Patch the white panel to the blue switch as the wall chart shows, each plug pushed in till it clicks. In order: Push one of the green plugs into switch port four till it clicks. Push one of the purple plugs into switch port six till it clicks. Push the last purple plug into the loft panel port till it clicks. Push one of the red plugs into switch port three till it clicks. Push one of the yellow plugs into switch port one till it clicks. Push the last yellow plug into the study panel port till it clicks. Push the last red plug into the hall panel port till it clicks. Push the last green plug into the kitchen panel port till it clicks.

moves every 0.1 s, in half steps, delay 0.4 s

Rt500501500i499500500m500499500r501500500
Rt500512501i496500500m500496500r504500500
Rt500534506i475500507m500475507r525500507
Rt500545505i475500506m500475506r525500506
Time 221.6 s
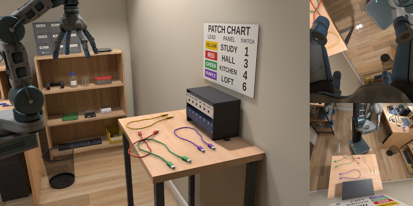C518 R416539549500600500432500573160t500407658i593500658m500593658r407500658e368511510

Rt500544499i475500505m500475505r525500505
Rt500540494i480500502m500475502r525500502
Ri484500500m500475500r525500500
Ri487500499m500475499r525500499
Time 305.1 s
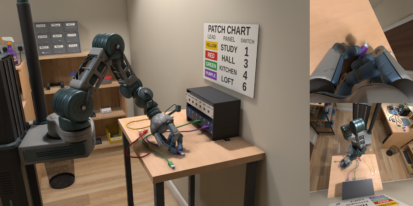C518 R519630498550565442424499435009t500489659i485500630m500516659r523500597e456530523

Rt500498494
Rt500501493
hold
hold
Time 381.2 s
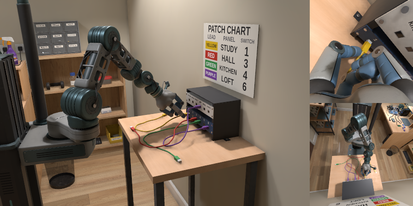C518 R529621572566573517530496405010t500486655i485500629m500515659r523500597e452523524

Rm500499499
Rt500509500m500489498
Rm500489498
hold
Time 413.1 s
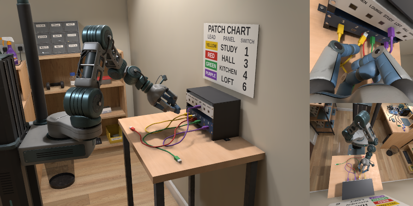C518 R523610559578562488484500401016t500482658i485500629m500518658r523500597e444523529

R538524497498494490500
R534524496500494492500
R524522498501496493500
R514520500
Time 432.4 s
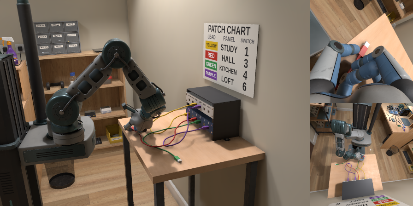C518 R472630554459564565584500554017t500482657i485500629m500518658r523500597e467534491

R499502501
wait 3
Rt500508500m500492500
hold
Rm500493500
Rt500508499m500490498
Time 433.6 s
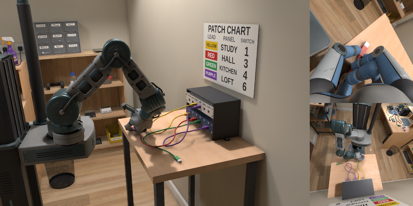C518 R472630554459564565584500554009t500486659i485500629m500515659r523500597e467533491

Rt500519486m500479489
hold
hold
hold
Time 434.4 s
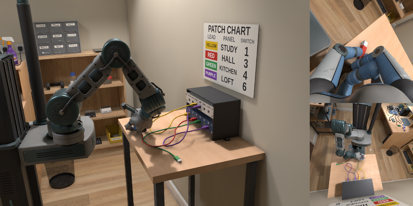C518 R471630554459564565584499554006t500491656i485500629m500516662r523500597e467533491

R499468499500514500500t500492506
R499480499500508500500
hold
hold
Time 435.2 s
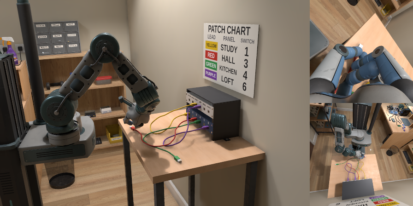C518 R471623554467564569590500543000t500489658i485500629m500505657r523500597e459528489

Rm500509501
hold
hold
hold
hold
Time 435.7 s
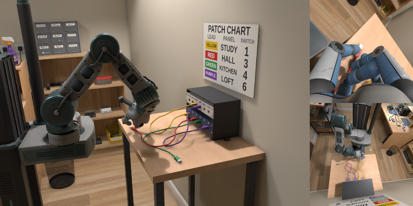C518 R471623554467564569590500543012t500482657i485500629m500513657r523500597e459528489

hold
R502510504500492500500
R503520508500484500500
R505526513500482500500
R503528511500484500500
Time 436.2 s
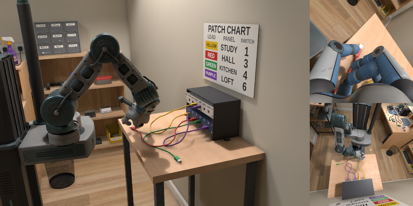C518 R471623554467564569590500543017t500482657i485500629m500518658r523500597e459528489

R499524507500490500500
R499518504500496500500
R499508501
hold
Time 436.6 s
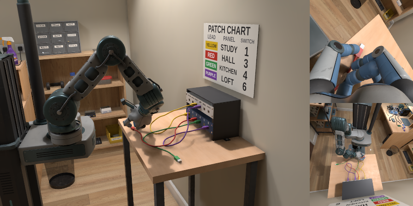C518 R472626556461564566586500551017t500482657i485500629m500518658r523500597e464532491

hold
R500502500
hold
R501502501
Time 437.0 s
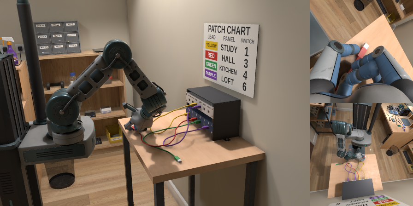C518 R472630557458564564584500555017t500482657i485500629m500518658r523500597e468534493

hold
hold
hold
Rt500506500m500494500
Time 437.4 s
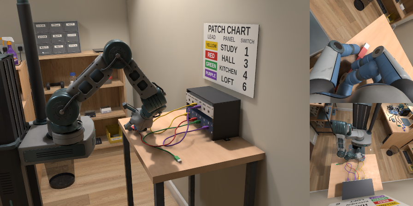C518 R472630557458564564584500555017t500482657i485500629m500518658r523500597e468534493

hold
Rt500505500m500492500
Rt500505500m500490499
Rt500507499m500488497
R497502500t500509497m500486495
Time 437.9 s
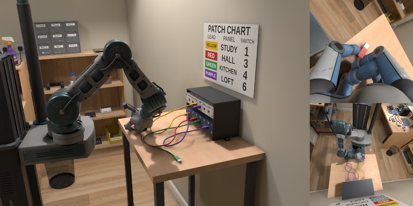C518 R472630557458564564584500554012t500485658i485500629m500516658r523500597e468534493

Rt500512495m500486492
Rt500513492m500490494
Rt500514490m500493495
Rt500514488m500493495
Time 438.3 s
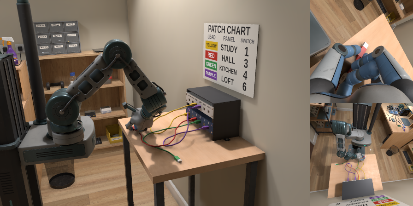C518 R472630557459564565584499554009t500486660i485500629m500513660r523500597e468534493

Rt500513489
Rm500488493
hold
Rt500493501m500501498
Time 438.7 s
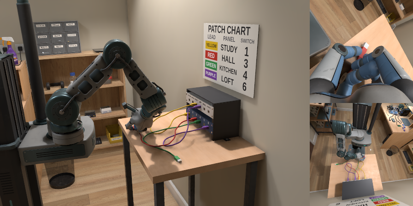C518 R472630557458564565584500554008t500489657i485500629m500516660r523500597e468534493

Rt500489501m500504498
Rt500487501m500506498
Rt500494501m500504498
Rt500503500m500500498
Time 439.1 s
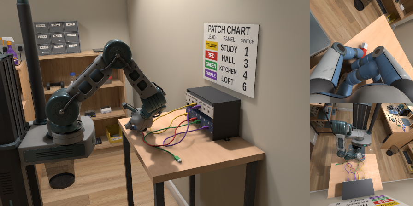C518 R471630557458564564584500555007t500493652i485500629m500519660r523500597e468534493

Rt500506501m500496500
Rt500503502m500496501
hold
hold
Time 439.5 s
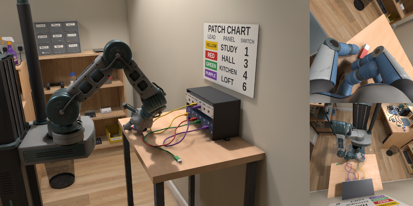C518 R472630557458564564584500554023t500480654i485500629m500523657r523500597e468535493

Rm500498500
Rm500497500
Rm500496500
hold
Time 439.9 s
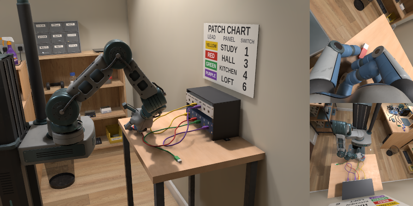C518 R472630557458564564584500554016t500484656i485500629m500519658r523500597e468535493

hold
Rm500500499
Rt500506502m500496500
Rm500494499
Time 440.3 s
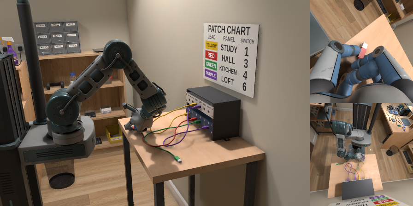C518 R472630557458564564584500554013t500484656i485500629m500517658r523500597e468535493

Rt500508501m500492499
Rt500510499m500490498
Rt500512497m500488496
Rt500513494m500486493
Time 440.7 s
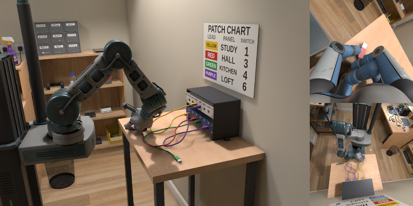C518 R472630557458564564584500554010t500486658i485500629m500516658r523500597e468535493

Rt500514491m500489494
Rt500511490m500492495
Rt500507492m500492495
hold
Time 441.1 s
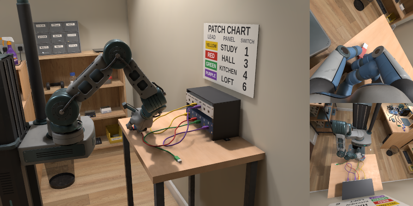C518 R471630557458564564584500555008t500489660i485500629m500517661r523500597e468534493

hold
hold
hold
R500486500500508500500
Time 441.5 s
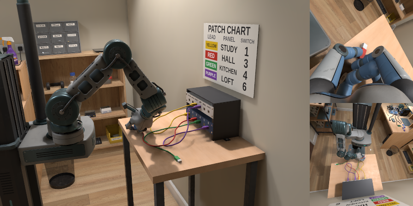C518 R471630557458564564584500555008t500491656i485500629m500518660r523500597e468534493

R500470500500516500500
R499462499500518500500t500500504m500492497
R499468499500514500500t500499505m500488495
R499482499500508500500t500501505m500485493
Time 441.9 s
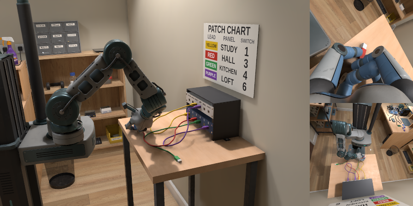C518 R472629557459564565585500553009t500491655i485500629m500518659r523500597e467534493

Rt500504501m500484491
Rt500509495m500485491
R501500501t500506494m500497498
Rt500501496m500507504
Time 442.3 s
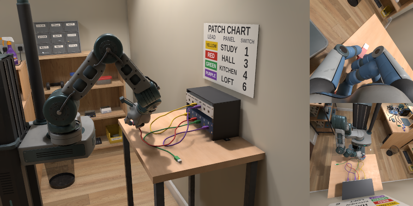C518 R472623557466564569590500544009t500487661i485500629m500515658r523500597e461529490

Rt500492498m500509505
Rt500492499m500513505
hold
hold
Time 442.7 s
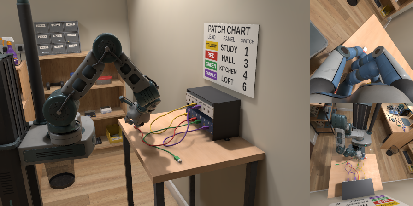C518 R471623557466564569590500544000t500490659i485500629m500504652r523500597e460528490

hold
hold
hold
hold
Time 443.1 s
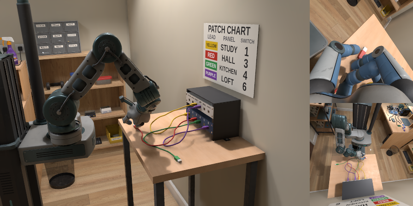C518 R471623557466564569590500544015t500483657i485500629m500516657r523500597e460528490

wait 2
R507510507
R515520514501498499500
R518526516
R515526514500498497500
R507522510
R500518506
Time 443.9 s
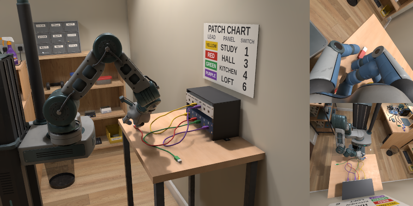C518 R472623557466564569590500544016t500482658i485500629m500518658r523500597e461529491

R499510501
hold
hold
R501498501
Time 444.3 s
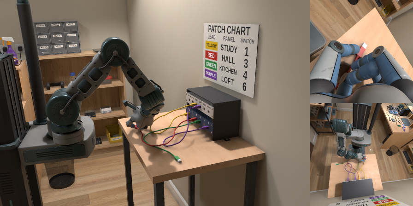C518 R475629560466564569589499546016t500482658i485500629m500518658r523500597e467533494

hold
hold
hold
Rt500506500m500494500
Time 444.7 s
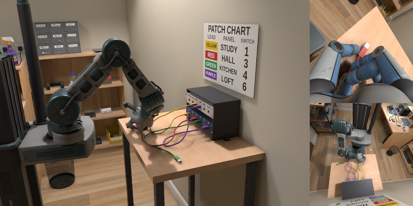C518 R475630560466564569589498545016t500482658i485500629m500518658r523500597e467533494

hold
hold
Rt500505499m500494499
Rt500506498m500492498
Rt500508497m500489496
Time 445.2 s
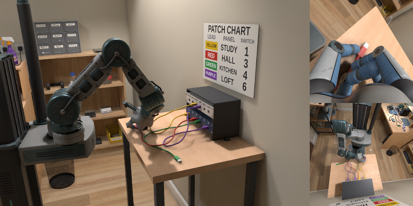C518 R475630561466564569589498545014t500483658i485500629m500517658r523500597e467533494

Rt500509496m500487494
Rt500511495m500485492
Rt500511494
hold
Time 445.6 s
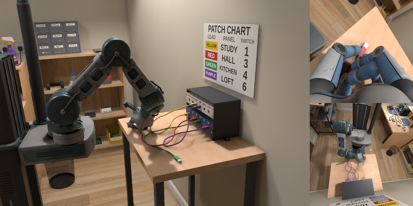C518 R475629560466564569589498545009t500487659i485500629m500514659r523500597e467533494

hold
R500484500500508500500
R497470500500516500500
R496462499500518500500
R497468500501514501500
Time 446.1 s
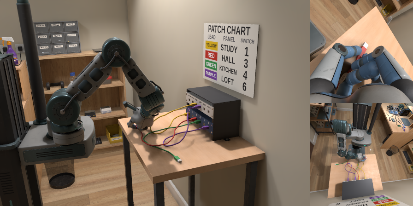C518 R475629560466564569589498545007t500488658i485500629m500514659r523500597e467533494

R500480500501508501500
hold
hold
hold
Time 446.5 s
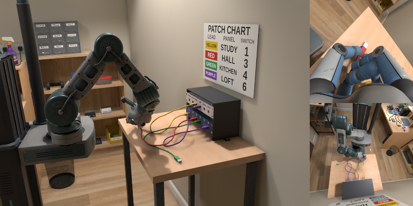C518 R475624560474565572593498536007t500488658i485500629m500514659r523500597e461529492

R513486495501512499500
R527470492501526499500
R538454486504538498500
R549444483506546497500
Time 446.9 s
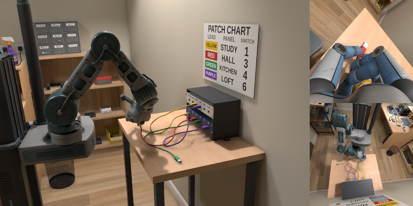C518 R475622560475564573594498534007t500488658i485500629m500514659r523500597e459527491

R555442483504550496500
R555446483504552496500
R555452483504552496500e426478488
R555458480501552496500
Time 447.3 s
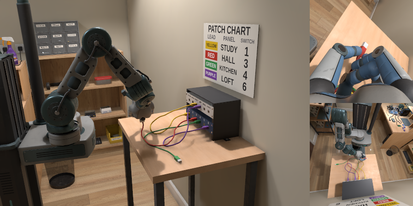C518 R483613558495562578599496510007t500488658i485500629m500514659r523500597e449521487

R556464478501552496500t500495502m500504501
R556472478498552496500
R556480478498552496500m500503501
R554482477498552496500
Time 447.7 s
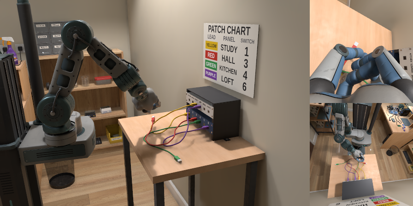C518 R494604554522561576597494477000t500493655i485500629m500508656r523500597e438517485

R557484477497552497500
R559486475496550499500
R560488471494548500500
R560492468493548502500
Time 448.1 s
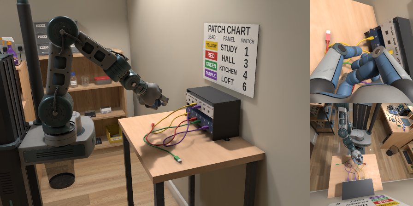C518 R506598549550560563582492443003t500489657i485500629m500511657r523500597e426513485

R561494467492546503500
R561498467492542506500
R560504471492536509500
R557510480492530509500
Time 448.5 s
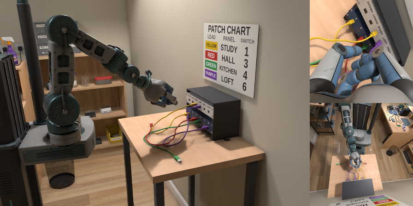C518 R519596543568561540557490419004t500488657i485500629m500511657r523500597e424512487

R549518491493520510500
R540520502495510511500
R533520506496506510500
R526518508497502509500
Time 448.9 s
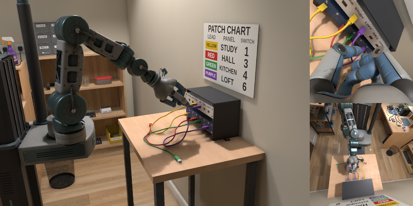C518 R531595535573566517533488406004t500488657i485500629m500511657r523500597e431513492

R516512507497500506500
hold
hold
hold
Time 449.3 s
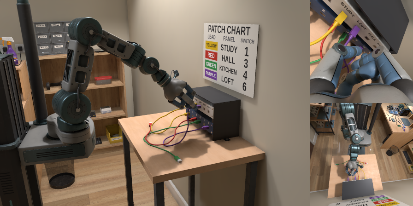C518 R539599535569572509526487404004t500488657i485500629m500511657r523500597e441515498

Rt500494500m500507500
hold
hold
Rm500502500
hold
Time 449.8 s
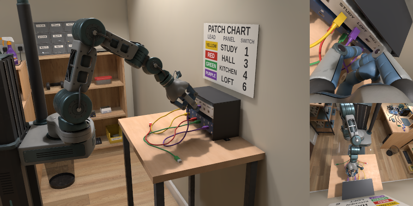C518 R541600536568573509527487405004t500488657i485500629m500512658r523500597e443516500

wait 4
R486484498
R472468495500496500500
R450464500503482500500
R437472506504464501500
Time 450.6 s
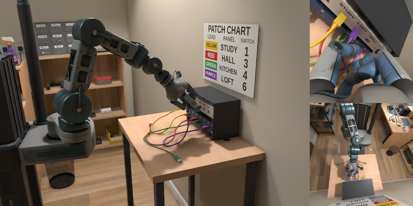C518 R541600536568573509527487405016t500483657i485500629m500518657r523500597e443516500

R430486516506450500500
R430498522507442501500
R432508526506440503500
R437512526506442503500
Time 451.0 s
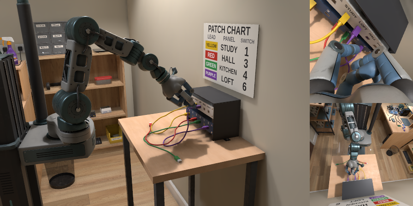C518 R535595536567573513532487406016t500483657i485500629m500518657r523500597e437514495

R460510517506462503500
hold
hold
R500500500
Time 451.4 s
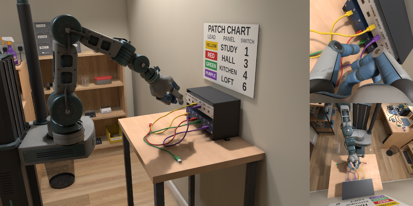C518 R520594541557572540565490424016t500482657i485500629m500518657r523500597e427512487

hold
R486508506501486501500
R462520517503464503500
R457522517503460503500
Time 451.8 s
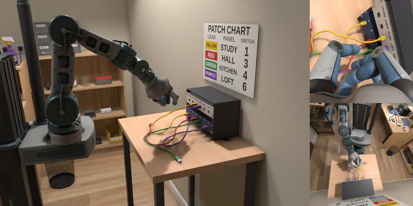C518 R515595543549571550576493436016t500482657i485500629m500518657r523500597e427513486

R475512509
hold
R499500501500498500500
hold
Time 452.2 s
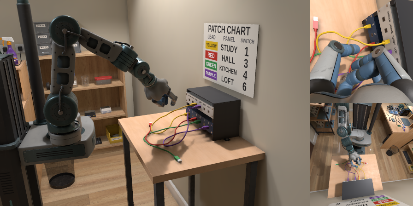C518 R511597545542571556583494445016t500482657i485500629m500518657r523500597e429513486

hold
R475520512503478503500
R450538524503454506500e550522500
R440550529503444506500
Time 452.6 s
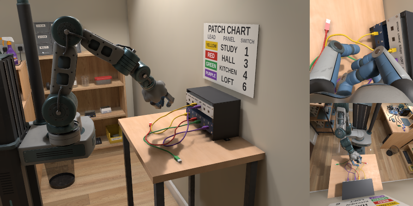C518 R508599547536571560588495453016t500482657i485500629m500518657r523500597e430514486

R441552527504446504500
R454562526504456504500
R470568521502468504500
R482558513500484503500
